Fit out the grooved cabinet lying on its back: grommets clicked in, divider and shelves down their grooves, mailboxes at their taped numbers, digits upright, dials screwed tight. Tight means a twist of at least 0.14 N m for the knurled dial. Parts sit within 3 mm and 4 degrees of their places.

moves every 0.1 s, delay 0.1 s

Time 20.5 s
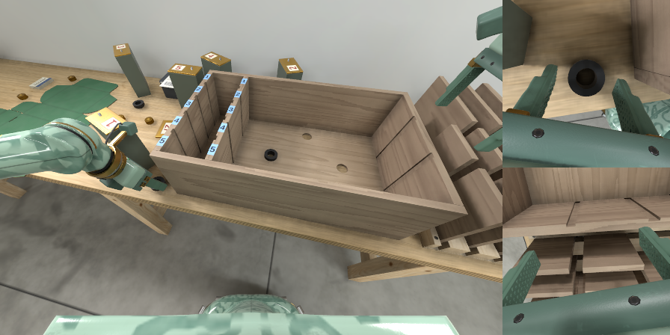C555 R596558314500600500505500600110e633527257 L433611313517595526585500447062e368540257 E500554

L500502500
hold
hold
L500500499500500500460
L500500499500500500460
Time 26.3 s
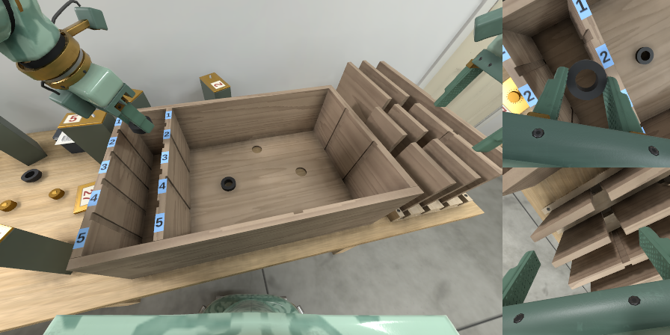C555 R596558314500600500505500600110e633527257 L446564320513595528590500457040e377519269 E500554

L546510521501489499500
L545510521500489500500
L546510521500489500500
L546510521501489499500
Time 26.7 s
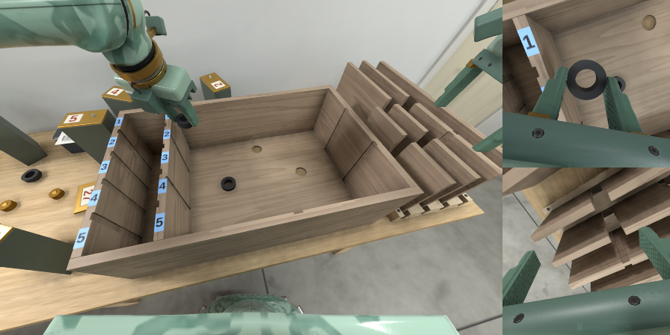C555 R596558314500600500505500600110e633527257 L468569331508595529597500474040e400514289 E500554

L545509520501489499500
L545510520501488500500
L545513520501487500500
L543516520501486499500
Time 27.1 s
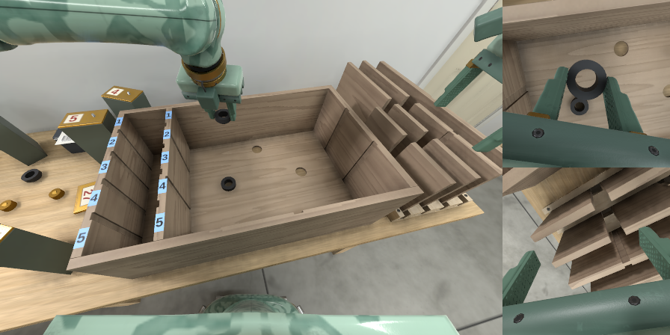C555 R596558314500600500505500600110e633527257 L487573340502595531600501491040e422514299 E500554

L537525517500486499500
L530534514500487500500
L520540510501489500500
L511541505501490499500
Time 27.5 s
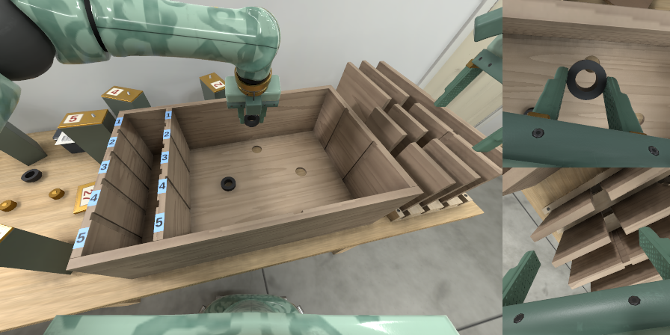C555 R596558314500600500505500600110e633527257 L502586347496595530599501511040e440521303 E500554

L504535501501492499500
L500525500501495500500
L499512500
L499504499500499500500
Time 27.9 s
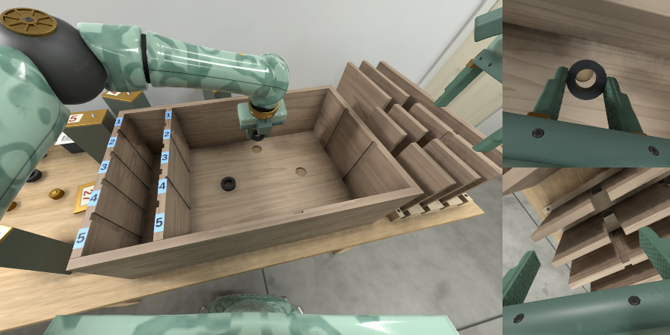C555 R596558314500600500505500600110e633527257 L503599348493595531598500521040e444527304 E500554

L500500499
hold
L500501500
L500509500
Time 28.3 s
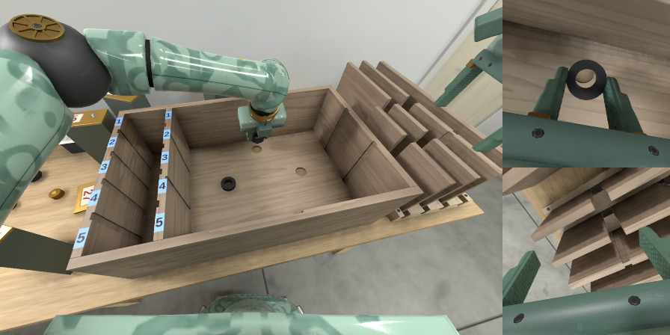C555 R596558314500600500505500600110e633527257 L503600348493595531598500522040e444527304 E500554

L500518499
L500521499
L500519499
L500513499
